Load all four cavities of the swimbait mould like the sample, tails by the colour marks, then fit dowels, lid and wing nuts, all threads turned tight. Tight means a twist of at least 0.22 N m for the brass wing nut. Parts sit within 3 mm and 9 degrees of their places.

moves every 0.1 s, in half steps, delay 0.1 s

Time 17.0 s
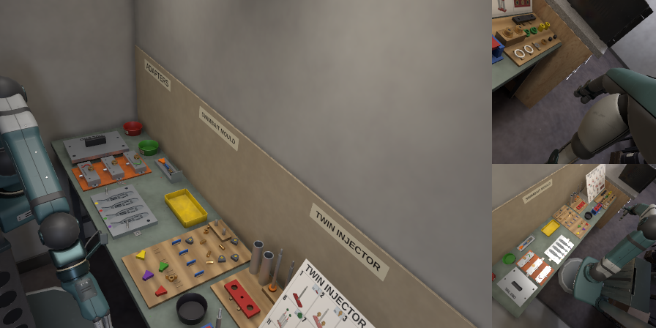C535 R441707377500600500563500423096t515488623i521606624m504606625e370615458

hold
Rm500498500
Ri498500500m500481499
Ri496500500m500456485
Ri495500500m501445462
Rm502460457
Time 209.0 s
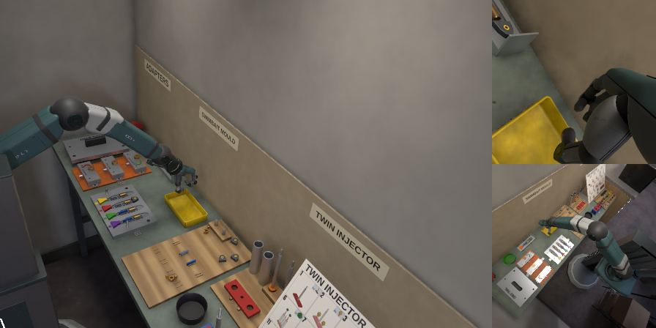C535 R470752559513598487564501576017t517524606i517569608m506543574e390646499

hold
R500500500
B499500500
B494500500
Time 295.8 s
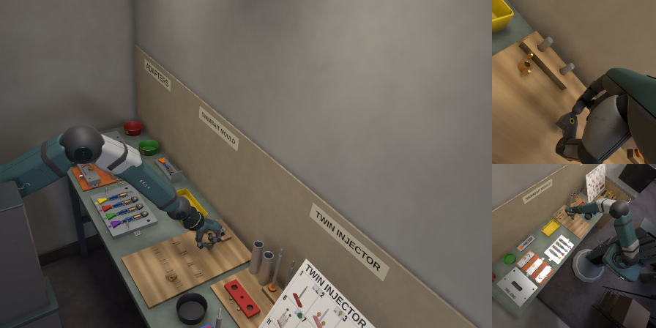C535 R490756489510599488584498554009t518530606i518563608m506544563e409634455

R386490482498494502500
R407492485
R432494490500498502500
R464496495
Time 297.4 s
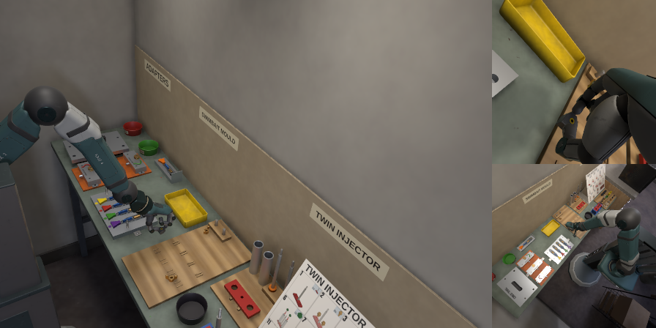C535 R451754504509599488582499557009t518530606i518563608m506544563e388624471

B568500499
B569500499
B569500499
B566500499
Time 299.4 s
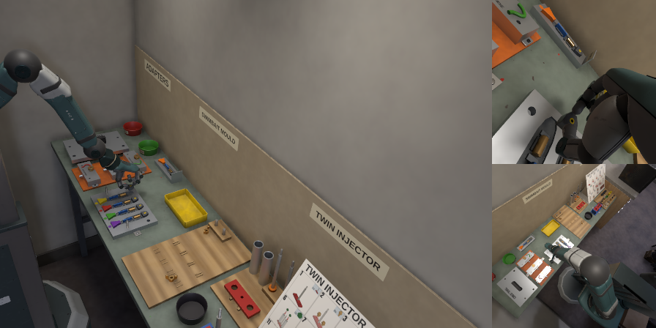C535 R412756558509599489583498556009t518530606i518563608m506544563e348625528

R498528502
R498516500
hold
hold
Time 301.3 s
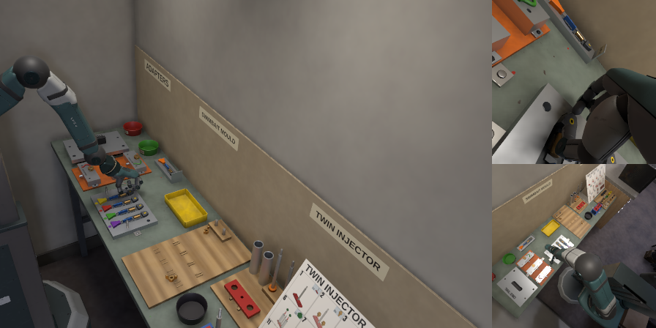C535 R412762558509599490583498555010t518529607i518563608m506544563e352630530

Rt500499500m500499505
hold
hold
R500496500m500500501
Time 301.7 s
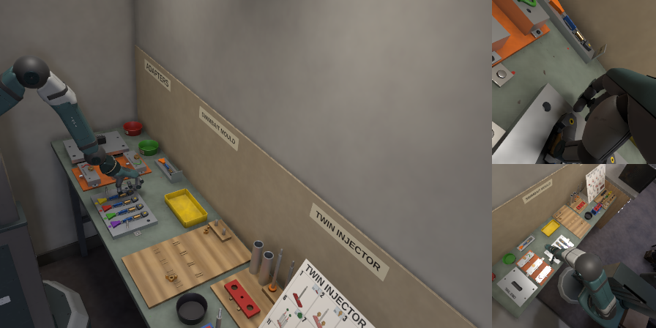C535 R412762558509599490583498555014t518526607i518568608m506543568e352630530

R500486500
R514478499498498498500t500502500i500498499m500500506
R538474498495496497500t500504499i500496498m500500504
R569476498492494493500t500501499i500498499m500500505
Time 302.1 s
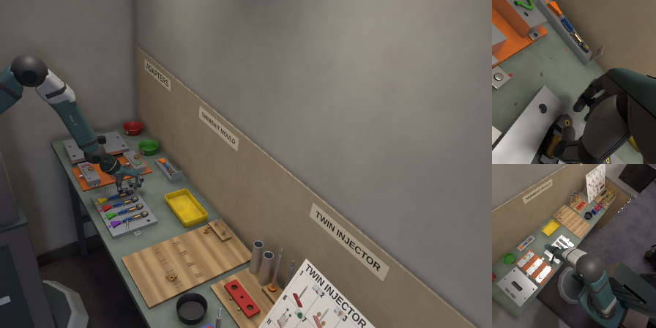C535 R413760558509599489583498556014t518527607i518568608m506543570e351628529

R597478496490492492500t500502499i500498499m500500501
R613482494488490490500t500500501i500499501m500500502
R621482492485488489500t499500500i500499500m500501500
R617482493485488489500t500499501i500501501m500501501
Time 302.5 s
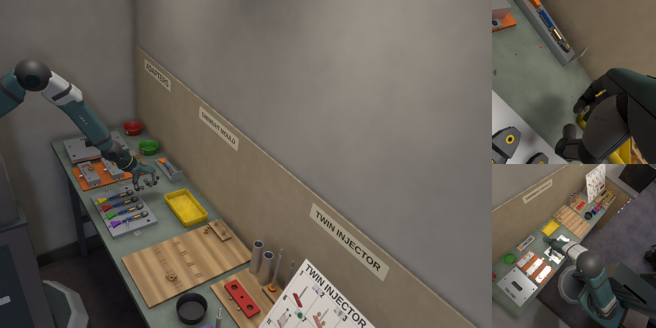C535 R432755557515597483580499560009t518529606i518565607m506543574e355632528

R613482494488488490500t500501500i500500501
R599484495488490490500t501500500
R577488496490492492500i500499500
R548492496495494495500
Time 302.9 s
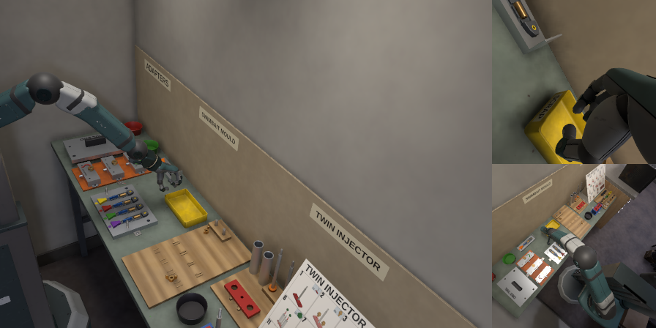C535 R456752556523594475574500567010t517529606i518565608m506544574e362642527

R522496497497498497500
hold
hold
hold
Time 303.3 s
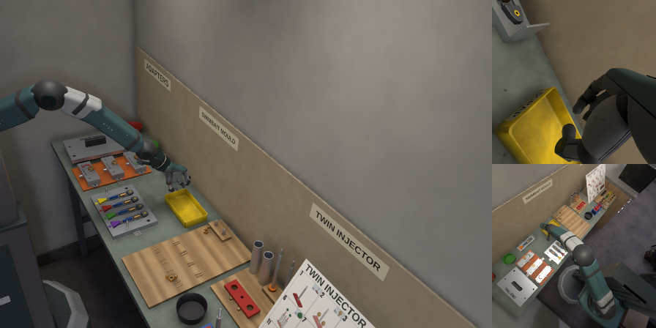C535 R462751555525593473573500569010t518529606i518565608m506544574e365645526

B497500500
B488500500
B474500500
B460500500
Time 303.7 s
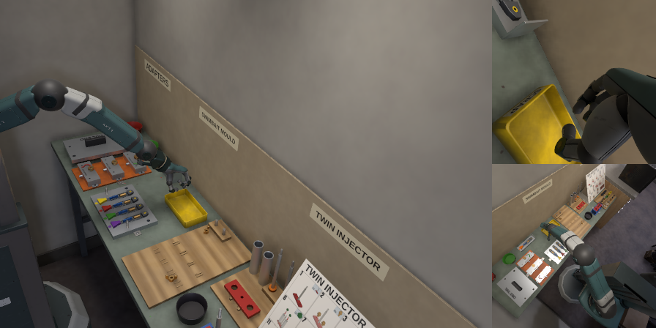C535 R464751553526593473573500569010t518529606i518565608m506544574e366645525

B449500500
B442500500
B438500500
B436500500
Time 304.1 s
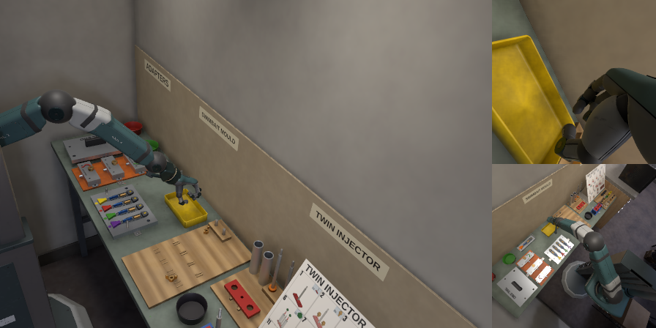C535 R477751534526593473573500569010t518529606i518565608m506544574e377645509

B437500500
B442500499
B451500499
B461500500
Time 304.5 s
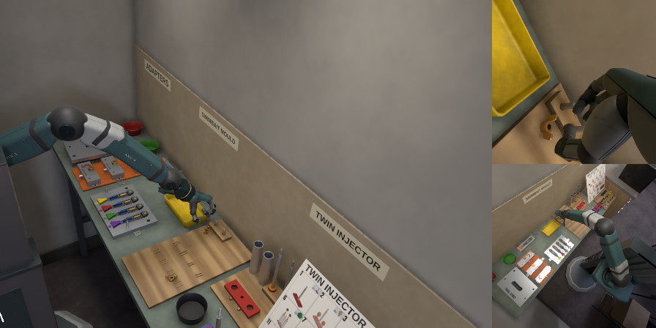C535 R492751513525593473573500569010t518529606i518565608m506544574e392645487

B473500500
B488500500
hold
hold
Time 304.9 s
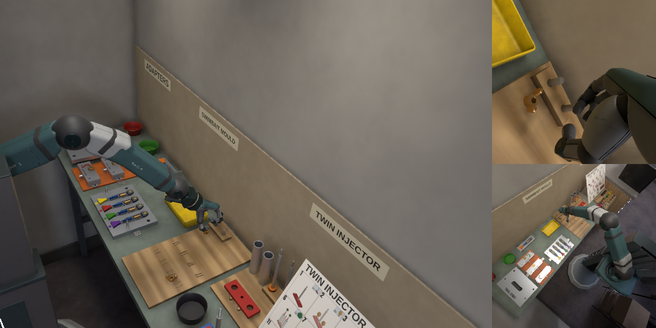C535 R497751505525593473573500569010t518529606i518565608m506544574e399645477

hold
hold
hold
hold
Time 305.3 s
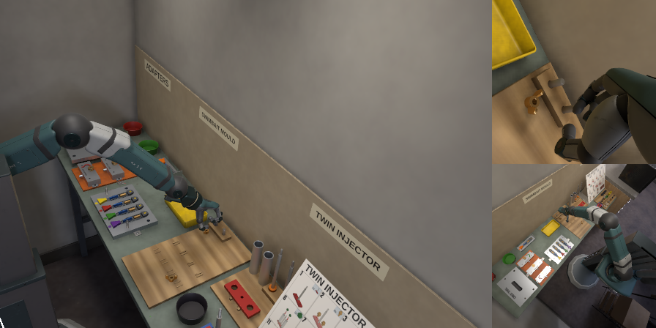C535 R497751506526593473573500569010t518529606i518565608m506544574e399645477

R526500507
R550500514
R557502516
R550500514
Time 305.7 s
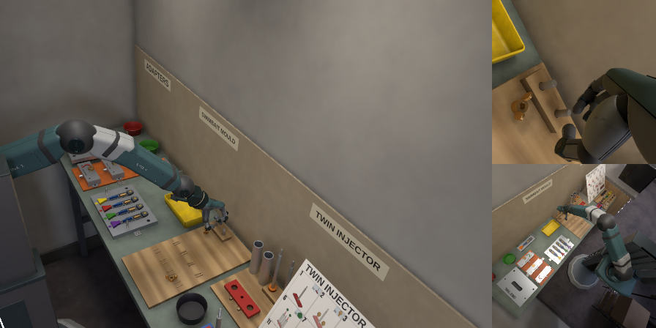C535 R503751508525593473573500569010t518529606i518565608m506544574e401649478

R528498508
hold
hold
R500500500
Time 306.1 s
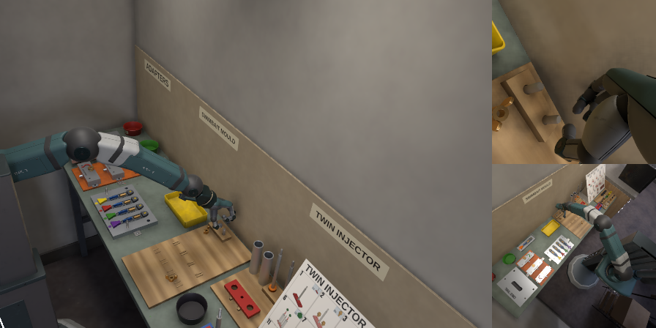C535 R509751509525593473573500569010t518529606i518565608m506544574e404656479

hold
R500504500
R500516502
R501532504
R501536504
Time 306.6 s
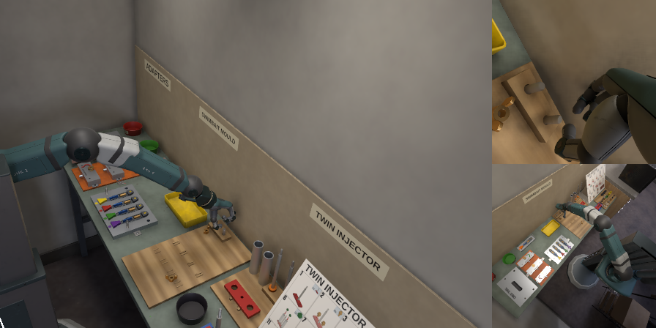C535 R509752509526593473573500569010t518529606i518565608m506544574e404657479

R500530502
R500516500
hold
R500500500
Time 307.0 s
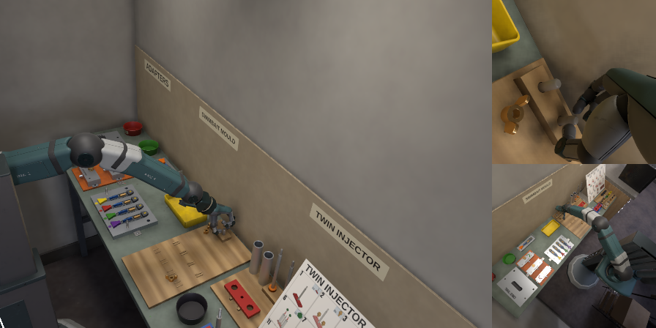C535 R509758510526593473573500569010t518529606i518565608m506544574e405661479

Rt499505500i500495500
hold
Rt500504500i501495500
Rt500502500i501494500
hold
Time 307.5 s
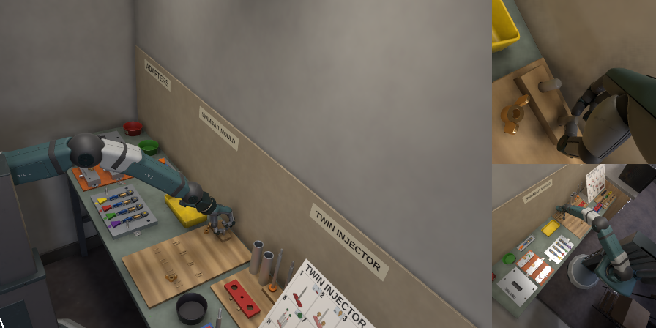C535 R509758510526593473573500569003t517533606i518560608m506544574e405661479

Rt500498500i500499499
Rt500500499i500499498m500500499
Rt501503497i501497497m500500497
Rt501504498
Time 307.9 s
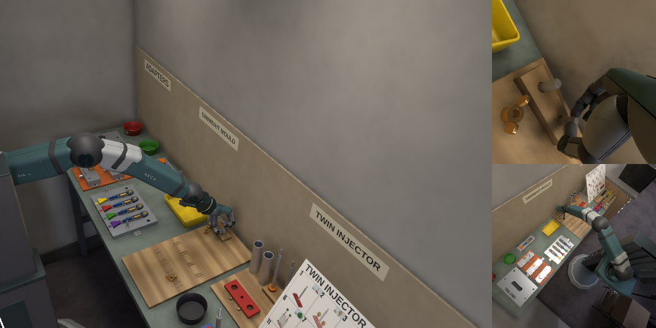C535 R509758510526593473573500569003t517532606i519557608m506544574e405661479

Rt501504499i501496499m500500497
Rt500502499i500496499m500500497
Rt500501500i500498500m500500497
Rm500500497
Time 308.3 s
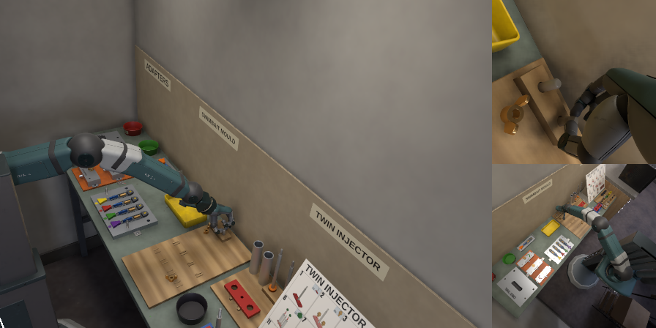C535 R509758510526593473573500569001t518534606i519557608m507544570e405661479

Ri500498499
R500494500
R500488500
R500482500
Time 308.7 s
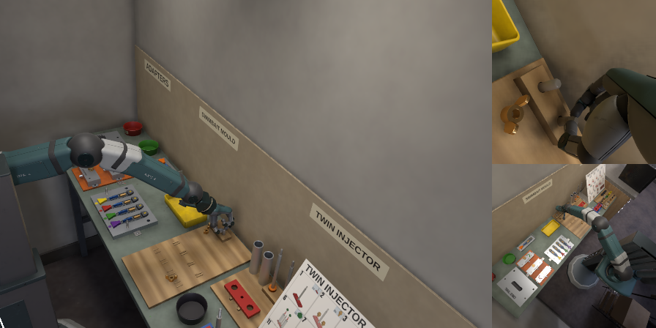C535 R509758510525593473573500569001t518534606i518557608m507544567e405661479

R500480500t500502499i501496499
R500480500
R498480500
R498476500t500503499m500500499
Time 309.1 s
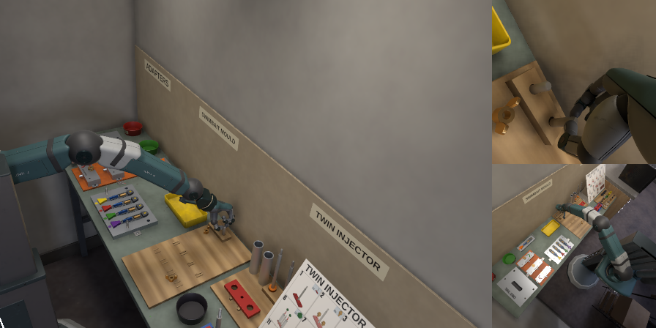C535 R509753510526593473573500569001t518534606i519556609m507544567e404658479

R496474499i500496498
R472480502500498500500
R442490504m500500499
R411498507500496502500
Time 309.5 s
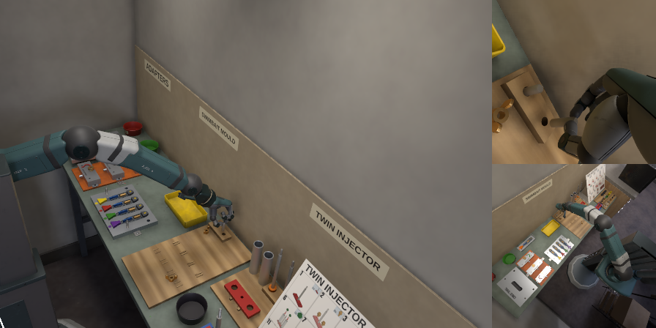C535 R507750510526593473572500569001t518534606i518556609m507544566e403653479

R393504505500494502500m500500499
R383506507500492502500t500504498i501495497m500500499
R379506509500492502500t500505498m500501498
R379506509500492502500i501494497m500501498
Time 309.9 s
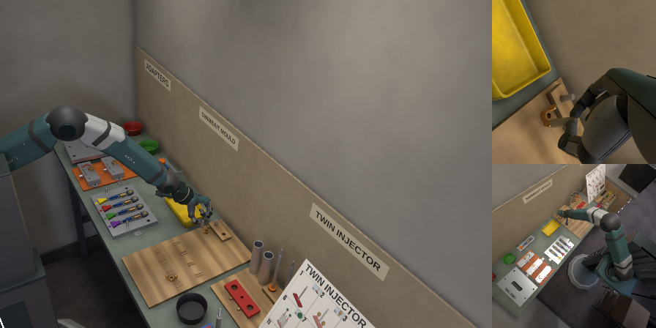C535 R486750511527593475569500572001t518534606i518556609m507544565e394639480

R380506511500490502500
R381508519501490504500m500500499
R383510525501488504500
R392512531499486504500
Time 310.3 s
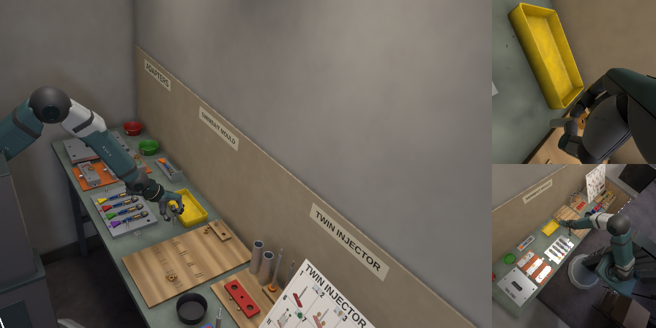C535 R461751514528593477564500577001t518534606i518556609m507545563e385628481

R403512533499486504500
R430516527500490502500
R455518518500494502500
R478514511500496502500
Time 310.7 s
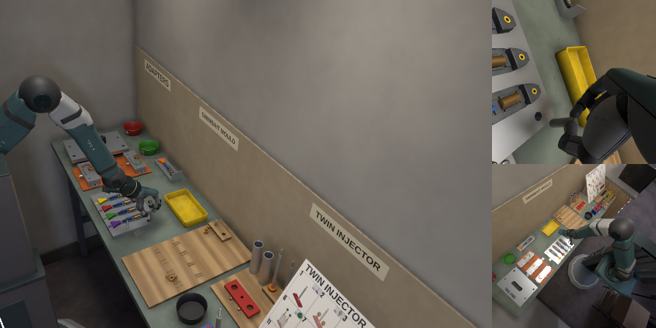C535 R441754520528594480557501582001t518534606i518556609m507545563e379624485

Rt500503499i501497498
Rt500502499m500499502
Rm500499503
Rm500499503
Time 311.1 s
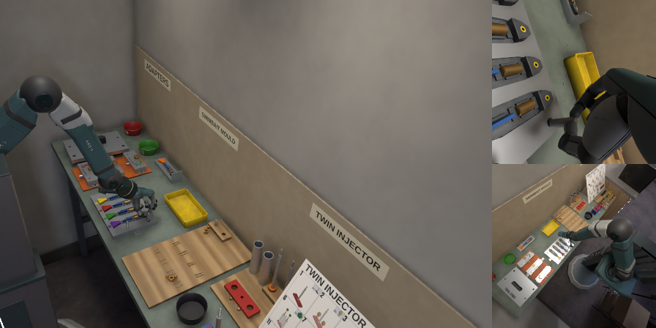C535 R438755521528594480556501583001t518534606i519556609m507544564e378625486

R496498501504498491500m500500502
R494496501509498484500
R496496501508498488500
hold
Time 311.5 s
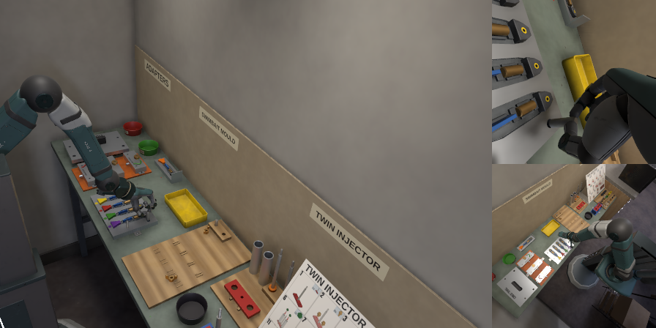C535 R438755522534593483555495583001t518534606i519556609m507544567e378625487

hold
R500500498500500500500t500503499
R500500498500500498500i500496498
R500502498501498496500m500500499
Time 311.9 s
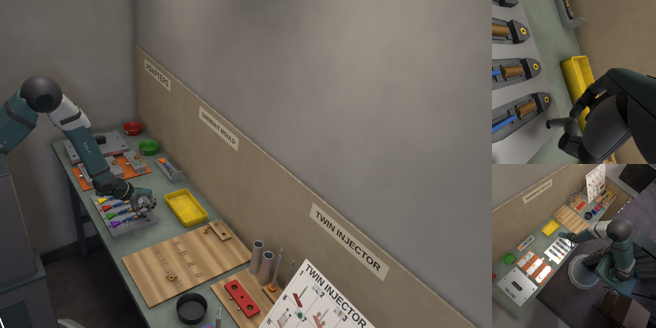C535 R438755521536592484555493584001t517534606i519556609m507544567e378625487

R500506498501496494500
R500508500501498494500
R500508500t501503498i501496497
R500508500m500500499
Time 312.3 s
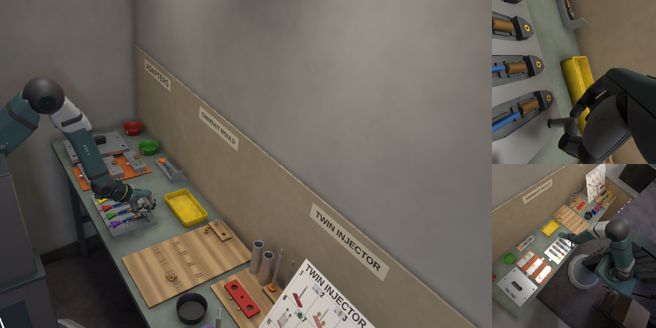C535 R438756521540591485553491584001t517534606i518556609m507544566e380626487

R500508500
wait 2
Rt500503499i501496498
Rt500501500i500499500
Rt500499500i500501500
Rt500496500i499503500
Rt500494500i499505500
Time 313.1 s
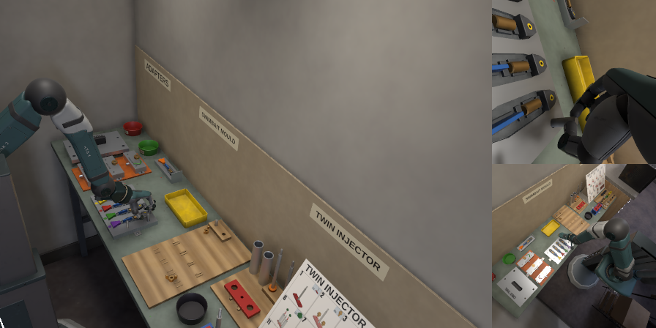C535 R438757521540591485553491584002t518533606i519557608m507544565e380627488

Rt499491500i498511499m500499504
Rt499496500i499509499m500500506
Rm500500506
Rt499496500i499506500m499500505
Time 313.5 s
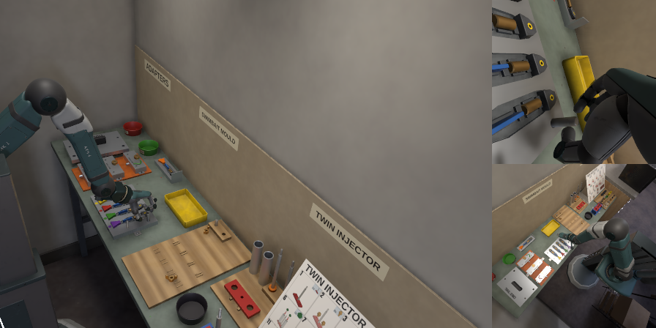C535 R438757521540591485553491584015t517526606i517567607m507543570e380627488

R498500498498500502500t498491501i499509500
R497502497499502506500i499507500m500500502
R495502497500504508500t500496500
R493502497500506510500
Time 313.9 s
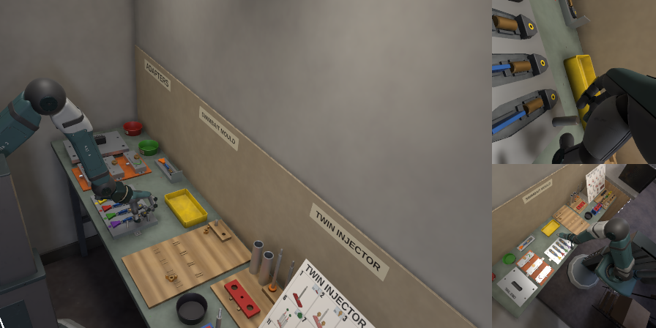C535 R437758521537592484554493584027t515518607i516576607m506543574e380627488

R493502495499506513500
R492502493499506513500
R495502495498506511500
R495504497500504508500
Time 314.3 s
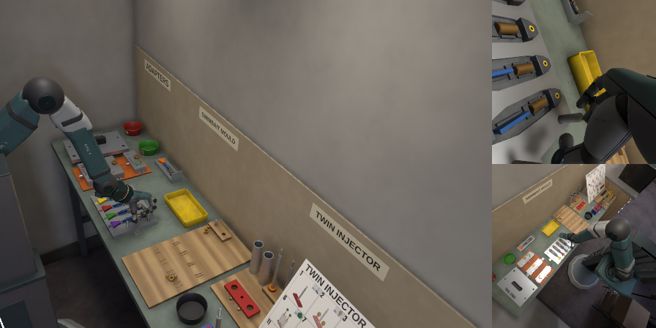C535 R435758520527595482558498581027t516518607i516576607m506543574e379626487

R498510498499502504500
R500516500
R502518502
R500522500m500500502
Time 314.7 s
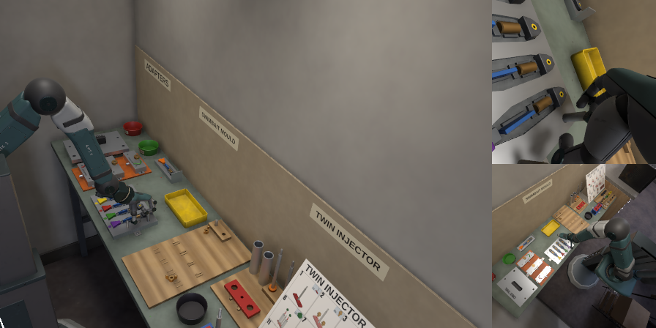C535 R435760520526595482559499581027t516518607i516576607m507543572e381627488

R500528498
R499536494m499501504
R500542492
R498542490497502505500
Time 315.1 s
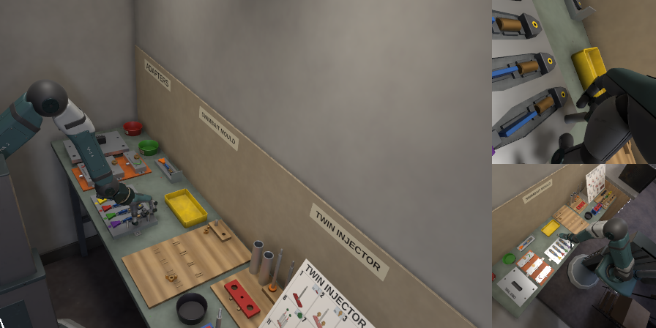C535 R436762520527595483559498581027t516518607i516576607m506544570e382628488

Rm500501505
R494528491m500501506
R494528491497500503500
hold
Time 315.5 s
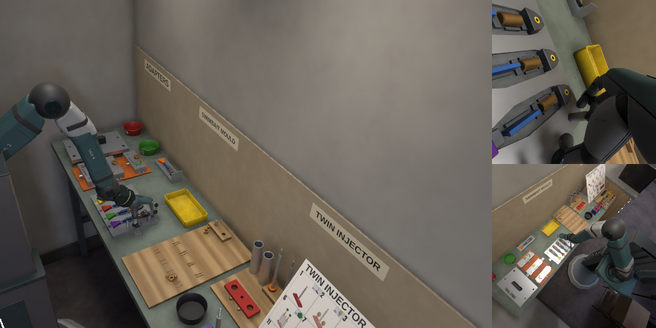C535 R436763520527595483560498580028t516518607i516576607m506545570e383630489

Rm499500507
R496526493m499499507
R495512495
R494498499497498505500m500499508
R494486501497498503500m500499508
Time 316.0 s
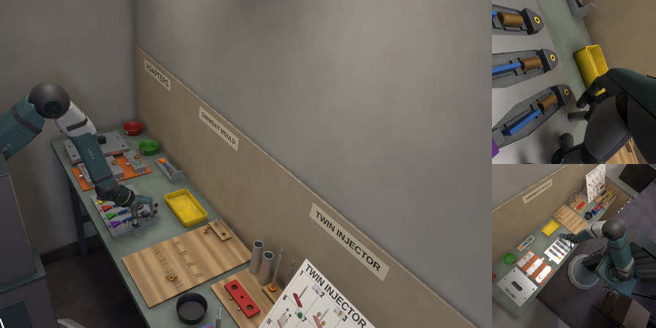C535 R436763520526595483560498580027t516518607i516576607m506544573e382629488

R498476498m500499506
R502480498m500499501
Rm500500496
hold
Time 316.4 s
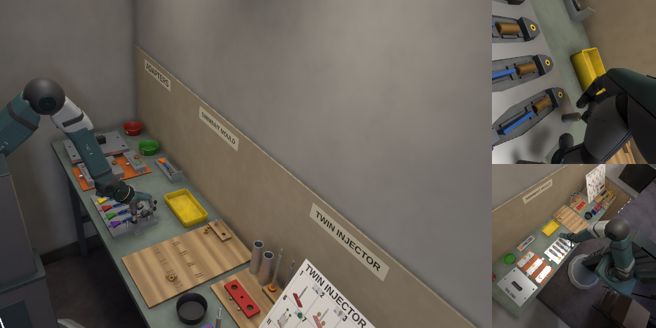C535 R435759520525595482559500581027t516518607i516576607m506543580e380626487

Rm500501496
R500498500
R500490500
R504482501t501505500i501494500
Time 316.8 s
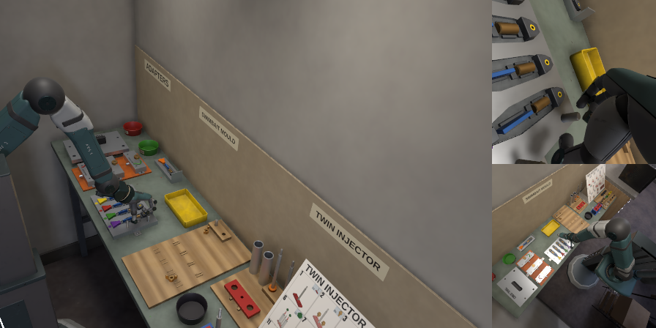C535 R435759520525595481559500581027t516518607i516576607m506544575e380626487

R527478500500504500500t500507500i500498500
R558480502500506500500t500503499i500498499m501500498
R591484503500510500500t501507500i501495500m501500500
R613490502500512500500t501507500i501495500
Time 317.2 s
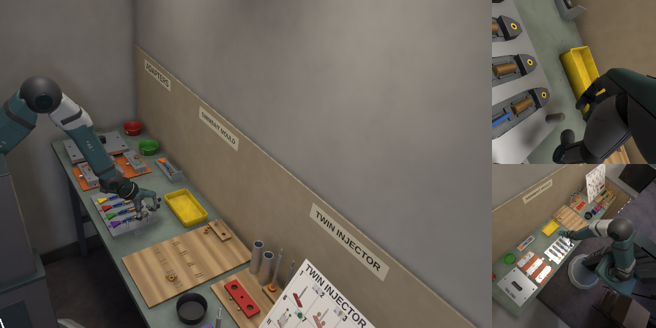C535 R441755520525595481561500579021t516523606i517573607m506544574e379625485

R623492502500512500500
R627492501500510500500t500499500i500495500
R627490501500510500500t500499500
R627490501500510498500t500501500
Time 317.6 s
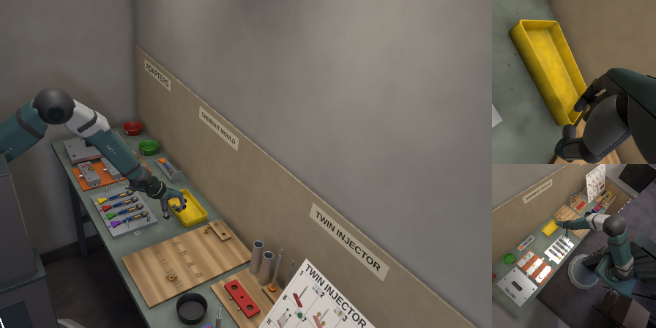C535 R466753520522595479567501574012t517529606i517567607m507544575e388633484

R623492502502508498500t500500499m499500499
R615492502502508498500t500502499i500497499m500500498
R595494502t500500499i500499500m499500500
R570496501500504498500t500503499i500497499m500500499
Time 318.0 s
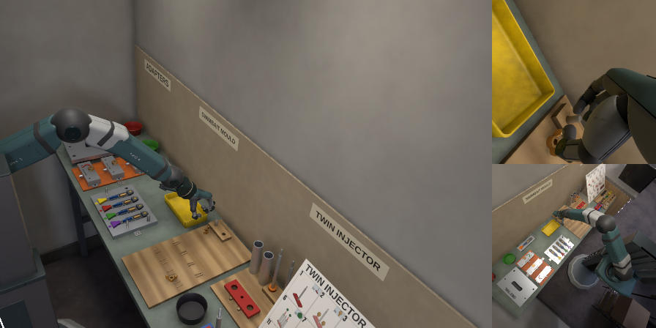C535 R494751521521595478572501569009t517529606i518563607m506544573e399649483

R537498500t500500501i500501501m500500501
R512498499
hold
R500500500
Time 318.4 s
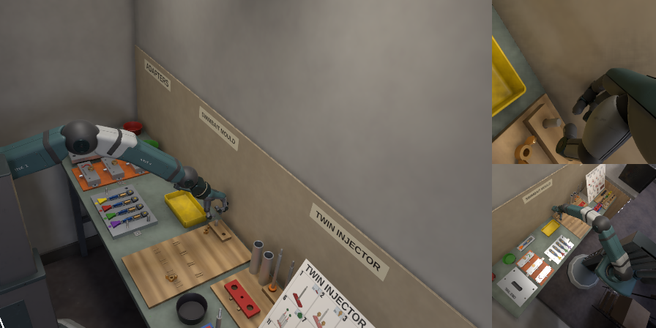C535 R501750521521595477573500568008t517530606i518564608m506543574e401653483

hold
R500504500
R500518500
R500532500
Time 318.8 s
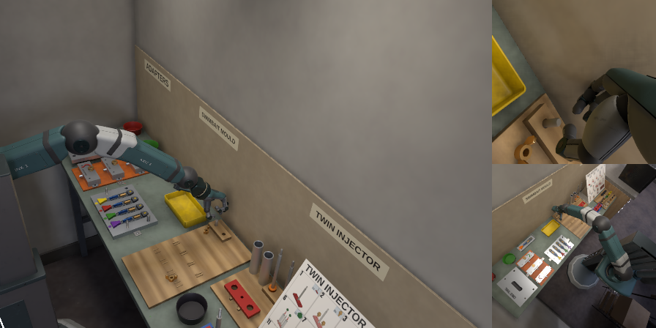C535 R501751521521595477573500568009t517530606i518564608m506544574e401654483

R502536500
R500530500
R500518500
hold
